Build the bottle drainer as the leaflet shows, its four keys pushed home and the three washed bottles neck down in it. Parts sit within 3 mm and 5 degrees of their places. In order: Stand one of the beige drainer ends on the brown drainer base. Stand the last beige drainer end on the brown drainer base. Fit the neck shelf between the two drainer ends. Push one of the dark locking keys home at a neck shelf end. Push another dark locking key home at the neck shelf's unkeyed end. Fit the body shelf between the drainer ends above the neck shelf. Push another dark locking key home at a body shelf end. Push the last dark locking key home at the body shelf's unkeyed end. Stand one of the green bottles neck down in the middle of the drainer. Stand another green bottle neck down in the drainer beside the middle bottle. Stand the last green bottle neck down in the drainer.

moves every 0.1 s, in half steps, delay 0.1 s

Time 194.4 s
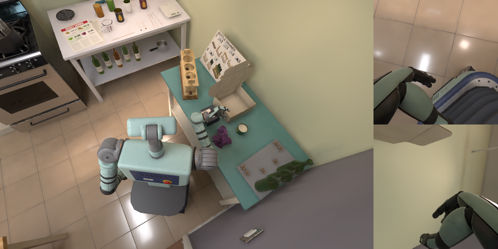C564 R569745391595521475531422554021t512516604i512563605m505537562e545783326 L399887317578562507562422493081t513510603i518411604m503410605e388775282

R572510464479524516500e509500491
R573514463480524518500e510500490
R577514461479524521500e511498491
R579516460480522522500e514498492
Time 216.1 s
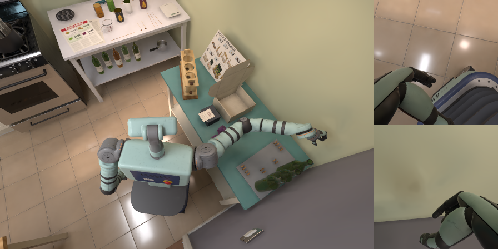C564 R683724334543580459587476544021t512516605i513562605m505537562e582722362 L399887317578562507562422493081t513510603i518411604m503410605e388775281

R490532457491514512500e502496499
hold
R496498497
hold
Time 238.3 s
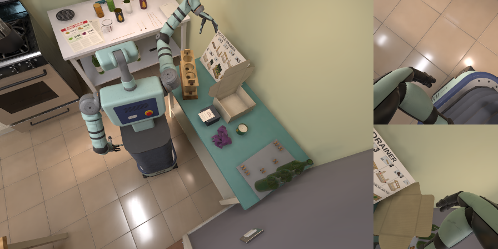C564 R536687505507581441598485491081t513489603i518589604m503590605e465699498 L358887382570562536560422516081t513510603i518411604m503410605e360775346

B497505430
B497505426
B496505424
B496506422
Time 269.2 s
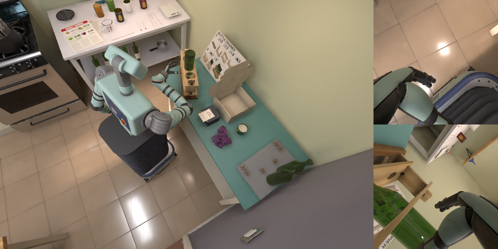C564 R481748488596502530470500596081t513489603i518586605m504590605e499758404 L372887442564562455543422454081t513510603i518411604m503410605e341775421

R489496485e495502498
R497496495
hold
hold
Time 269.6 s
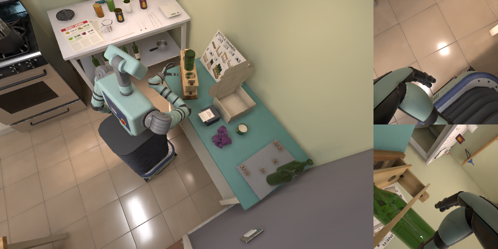C564 R478748485596502529471500596081t513489603i518586605m504590605e498759404 L372887442564562455543422454081t513510603i518411604m503410605e341775421

B500499500
B497494504
B493483512
B488471520
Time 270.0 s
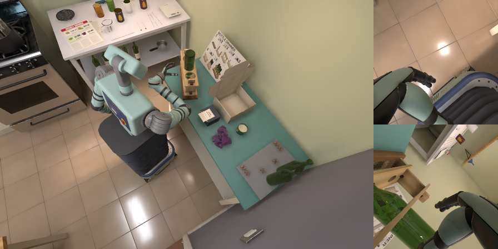C564 R478748485595502530470500595081t513489603i518586605m504590605e499759402 L372887440565561455543422455081t513510603i518411604m503410605e342775416

B484461527
B481453533
B479447537
B478444539
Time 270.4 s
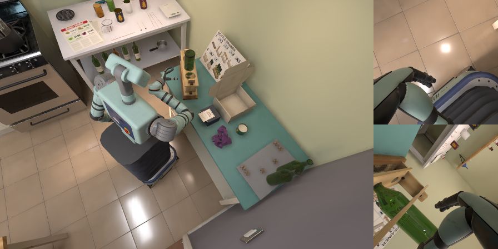C564 R477748471592501538462499592081t513489603i518586605m504590605e506759390 L376887417569562461547422459081t513510603i518411604m503410605e348775389

B479444539
B480447537
B481453533
B484461527
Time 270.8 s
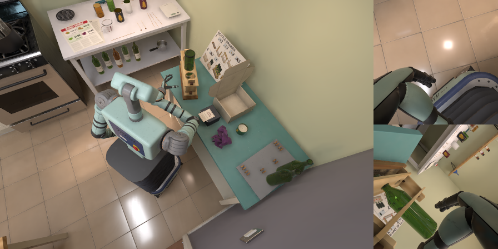C564 R478748456588501548452499588081t513489603i518586605m504590605e513759381 L382887392572562469551422464081t513510603i518411604m503410605e356775365

B488471520
B493482512
hold
hold
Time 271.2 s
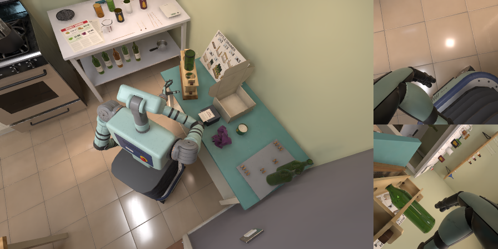C564 R479747446584501554446499584081t513489603i518586605m504590605e519759374 L388887376574562474554422467081t513510603i518411604m503410605e363775348

hold
hold
hold
R529498482493502492500
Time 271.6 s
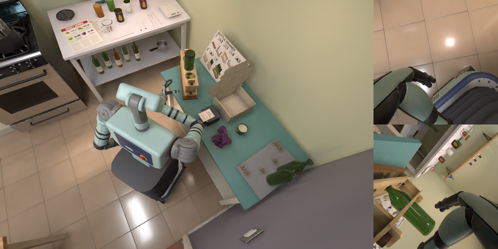C564 R479748447584501554446500584081t513489603i518586605m504590605e519759374 L388887377574562473553422467081t513510603i518411604m503410605e363775348

R555504471483504482500
R580508462474506473500
R597510452465510467500e570502461
R607512445462512464500e573498454
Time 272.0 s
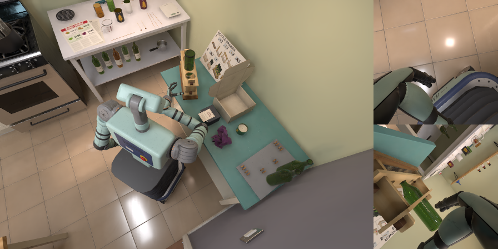C564 R490749442586497552449516585081t513489603i518586605m504590605e527760369 L388887376574562473553422467081t513510603i518411604m503410605e363775348

R607510442462512464500
R606510440460512465500
R604510440458512466500e561494441
R603508438458512466500e558488440
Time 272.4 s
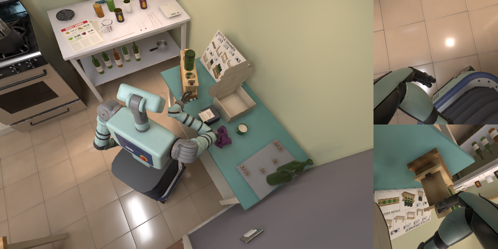C564 R516752428587487547468557575081t513489603i518586605m504590605e547758354 L388887376574562473553422467081t513510603i518411604m503410605e363775348

R602506436456512467500e553488436
R598506434456512470500e547486432
R595506433457514472500e543482433
R595506433457514472500
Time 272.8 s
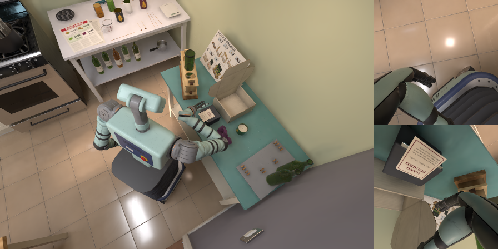C564 R536754416587482546487582556081t513489603i518586605m504590605e556755343 L388887376574562473553422467081t513510603i518411604m503410605e363775348

R594506431455514473500
R591506429453516474500
R590506427452516476500
R587506426452516479500e528458436
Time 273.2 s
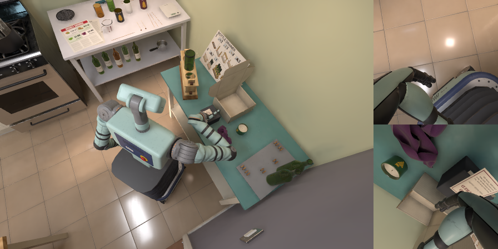C564 R556756401587479545510596525081t513489603i518586605m504590605e565749327 L388887376574562474553422467081t513510603i518411604m503410605e363775348

R586506424452516479500
R585508423451518482500
R582508422452520483500
R579510419451520486500
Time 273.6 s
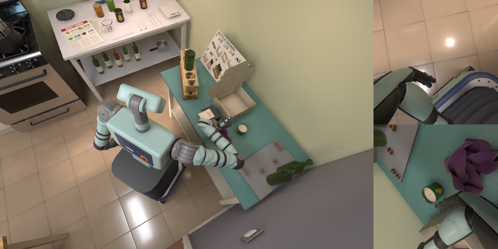C564 R578758382589482542527595482081t513489603i518586605m504590605e571736310 L388887376574562474553422467081t513510603i518411604m503410605e363775348

R579512417449522487500
R577512416450524489500
R574514415451524491500
R572518412451524495500
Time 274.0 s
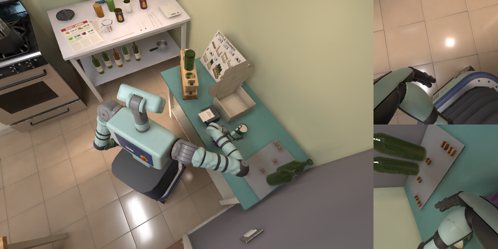C564 R595762363594488533530577444081t513489603i518586605m504590605e572727300 L388887376574562474553422467081t513510603i518411604m503410605e363775348

R571522410452526497500
R570522408452530497500
R566526406452532500500e500488491
R563532403455532502500e499496494
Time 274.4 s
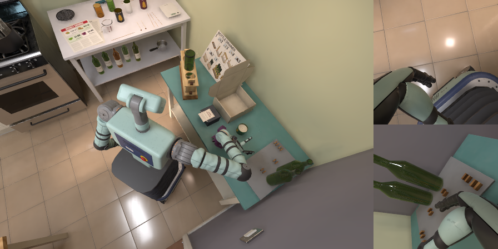C564 R611767343598494517517550415081t513489603i518586605m504590605e572723296 L388887376574562474553422467081t513510603i518411604m503410605e363775348

R560534402458532503500
R559538401457536506500
R554542401461536508500
R546542410468532509500
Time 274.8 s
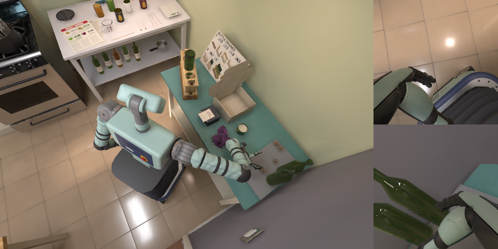C564 R625776320600499492493520402081t513489603i518586605m504590605e571727296 L388887376574562474553422467081t513510603i518411604m503410605e363775348

R536536425474528507500
R524526445482522505500
R513516463489514504500
R505506481495508503500
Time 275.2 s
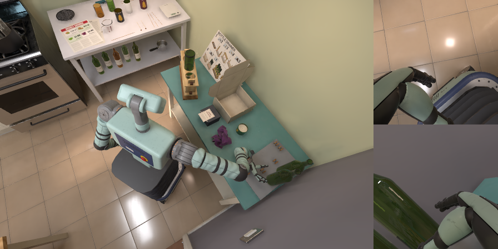C564 R633784306597500475475503403081t513489603i518586605m504590605e570733298 L388887376574562474553422467081t513510603i518411604m503410605e363775348

R500500496
hold
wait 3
R498496501
R497496504
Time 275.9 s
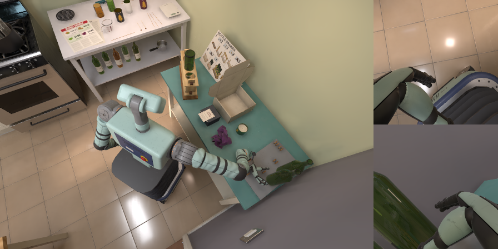C564 R633785303596501472472500404081t513489603i518586605m504590605e570735299 L388887376574562474553422467081t513510603i518411604m503410605e363775348

hold
R497496502
hold
R497496499
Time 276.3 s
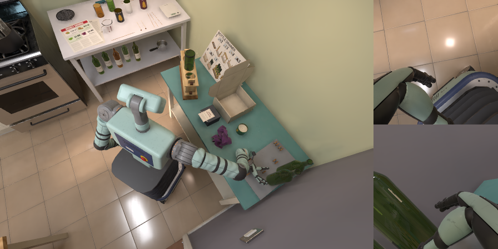C564 R633785304596501472472500404081t513489603i518586605m504590605e570735299 L388887376574562474553422467081t513510603i518411604m503410605e363775348

R505496497
R523494492499500498500
R537492488
R541492486
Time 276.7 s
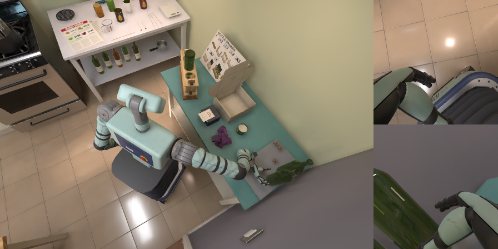C564 R637785302596500472472500404081t513489603i518586605m504590605e570735300 L388887376574562474553422467081t513510603i518411604m503410605e363775348

R536492487
R529494491
R522494494
R519494494
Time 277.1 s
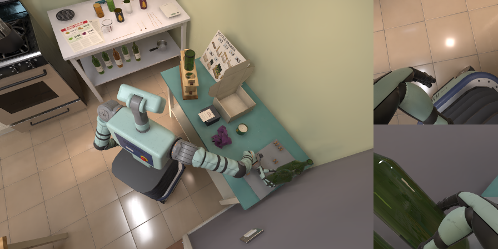C564 R646784300596500472472500404081t513489603i518586605m504590605e570736303 L388887376574562474553422467081t513510603i518411604m503410605e363775348

R518496495
R518496495
R514496497i500504499
R505496497
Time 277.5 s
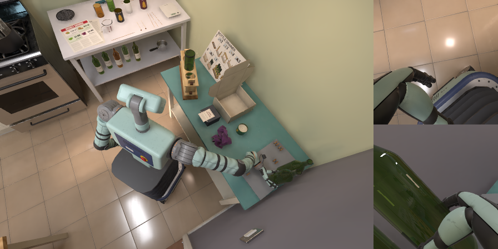C564 R650784299596500472472500404081t513488603i518587605m504590605e570737306 L388887376574562474553422467081t513510603i518411604m503410605e363775348

R501496497
hold
Ri500493501m500495500
Ri500491501
Ri500491501m500495500
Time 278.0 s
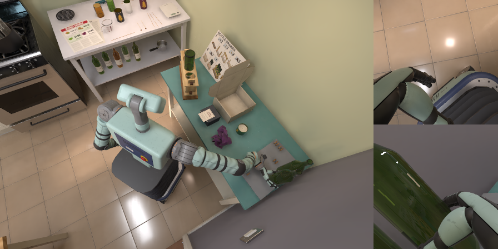C564 R650784299596500472472500404081t513488603i518589604m504589605e570737306 L388887376574562474553422467081t513510603i518411604m503410605e363775348

Ri500494500m500495500
Ri500493500m500495500
Ri500494500m500495500
Ri500499500m500495500
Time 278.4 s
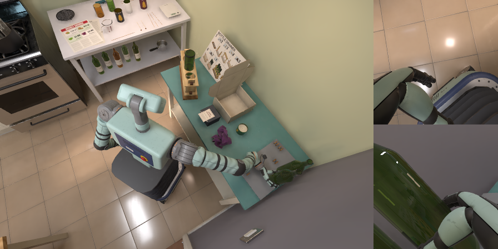C564 R650784298596500472472500404079t513488603i518578605m504581605e570737306 L388887376574562474553422467081t513510603i518411604m503410605e363775348

Rm500495500
Rm500495500
Ri500498500m499500500
Rt500513504i500490501m500496500
Rt500528505i499481500m500492500
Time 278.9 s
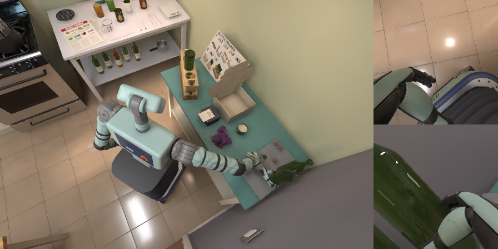C564 R650784298596500472472500404077t513488603i518578605m504578605e570737306 L388887376574562474553422467081t513510603i518411604m503410605e363775348

Rt501542502i499473497m500486498
Ri499473497
R497492499i499471497m500485498
R497482499m500484498
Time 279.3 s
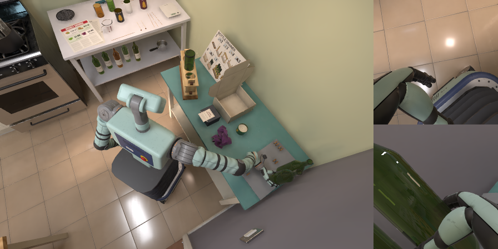C564 R650784299596500472472500404069t513496605i517577605m503577605e570737305 L388887376574562474553422467081t513510603i518411604m503410605e363775348

R497470499i500470496
R498460501
R497456499
R496460500
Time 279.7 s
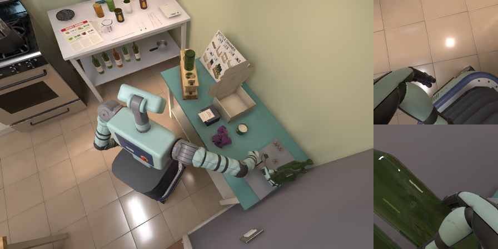C564 R650777298596500472472500404068t510496604i518577605m503577605e572731302 L388887376574562474553422467081t513510603i518411604m503410605e363775348

R496470500
R498482501499500498500t505534501i499471496
hold
hold
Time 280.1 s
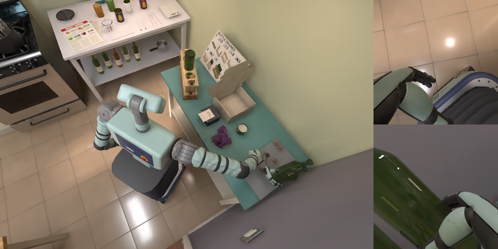C564 R650774299596500472472500404068t511496605i518577605m503577605e572729301 L388887376574562474553422467081t513510603i518411604m503410605e363775348

R497494499
R493484504502500499500
R485462513506498499500
R477436524512494498500
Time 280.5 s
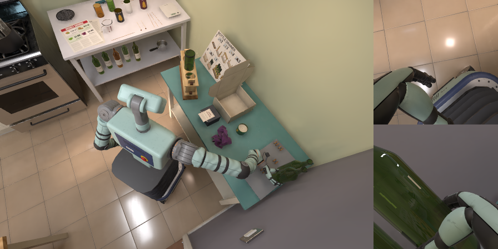C564 R649771300596500472473502404069t512495605i517577605m503577605e572726299 L388887376574562474553422467081t513510603i518411604m503410605e363775348

R469412535518492495500
R463398544521492493500
R460392548524492494500
R461392549528492493500
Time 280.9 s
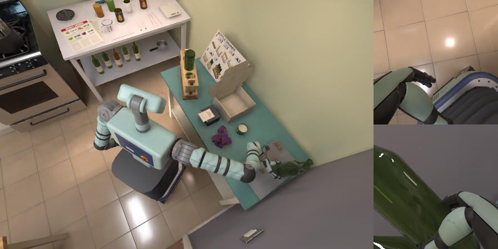C564 R642754308598500478479516404069t512495605i517577605m503577605e572713294 L388887376574562474553422467081t513510603i518411604m503410605e363775348

R459392550530490492500
R458392551533490493500
R456394552536492494500t504534501
R456398552538492495500
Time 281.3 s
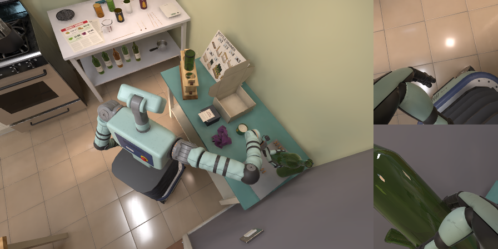C564 R632728321599500486488543411069t513495605i517577605m503576605e567691289 L388887376574562474553422467081t513510603i518411604m503410605e363775348

R458404551541490495500
R459408550541490495500
R461412549539492496500
R462418547540492498500t500534501
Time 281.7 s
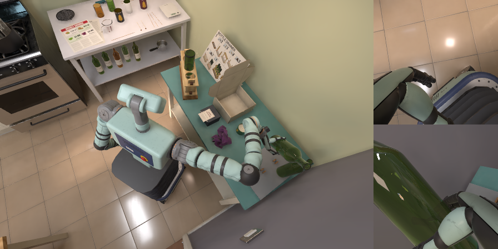C564 R623709332600500493495569428069t515495605i517577605m503576605e563682286 L388887376574562474553422467081t513510603i518411604m503410605e363775348

R462422547540490498500
R462426547540490498500
R461430545538492499500
R461432545539492501500t499533501m501485498
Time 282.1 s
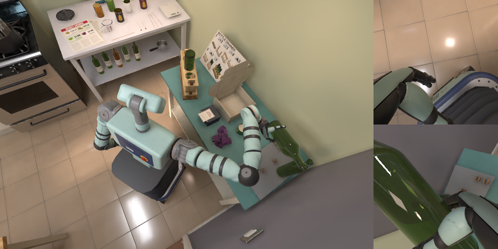C564 R615694342600501500499588452069t515495605i517577605m503576605e562680286 L388887376574562474553422467081t513510603i518411604m503410605e363775348

R463436544539490501500
R464438543539490501500
R464440543540492503500t498533501
R464442543540492503500e522518531
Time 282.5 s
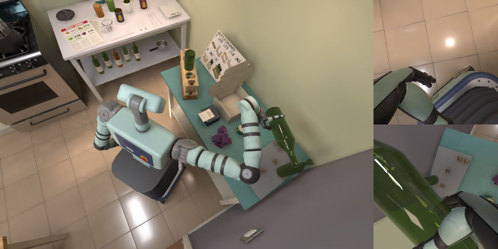C564 R608681352600502507500598482069t515495605i517577605m503576605e565684290 L388887376574562474553422467081t513510603i518411604m503410605e363775348

R465446545540492503500e518510531
R463448544541492504500t497533501m501485498e517508534
R462450542540492505500e516506537
R463452541537492505500e515506535
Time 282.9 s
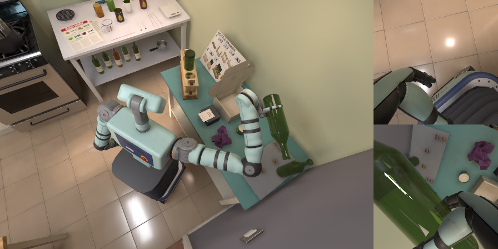C564 R601671362599502513496599514069t514495605i517577605m503576605e569685298 L388887376574562474553422467081t513510603i518411604m503410605e363775348

R463454541538490506500e512504534
R463456541540490505500t497532501e511504535
R463458541538492506500
R463460544539492508500
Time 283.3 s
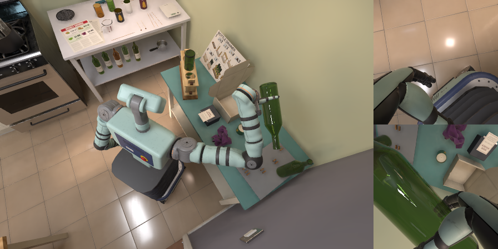C564 R593662372598503520489590542069t513495605i518577605m504576605e572686306 L388887376574562474553422467081t513510603i518411604m503410605e363775348

R463462544539492508500
R462464542537490509500
R460466543537490509500
R461468545538490511500
